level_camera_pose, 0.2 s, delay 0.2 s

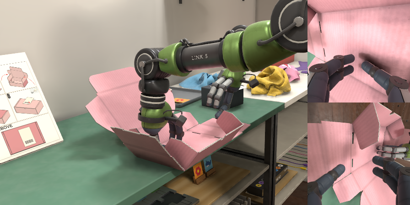R 171 296 1004, -54 66 -53, -31 -73 -60, 50, tips 0 -34 146, 12 33 147, -12 33 147. L 27 345 862, 32 83 46, -57 56 -60, 13, tips 0 14 145, 12 -16 146, -12 -16 146. Base. Camera 1189, -1 26 97, 100 6 0
R543574501446566447469427440050t500500500i500500500m500500500 L507586466532583546443556440013t500500500i500500500m500500500 B500500500

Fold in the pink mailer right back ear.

R534579516451570447493437423050 L507589466532583546443556440046t500533505i500499501m500499501
